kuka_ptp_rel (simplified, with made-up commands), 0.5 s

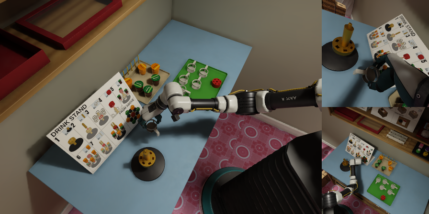R joints 23 30 78 33 -66 -7, 545 -445 938, -1 0 -100, 100 1 -1, 48, tips 15 15 124, 24 78 125, 6 78 125, -10 42 56, -22 42 51. Torso joints 459. Base. Camera 610 -32 1745, -14 -52 -84, -97 26 0

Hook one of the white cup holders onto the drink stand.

PTP_REL {A1 10.45, A2 -12.12, A3 -11.10, A4 -17.46, A5 1.60, A6 7.98}
GRIP(33.5)
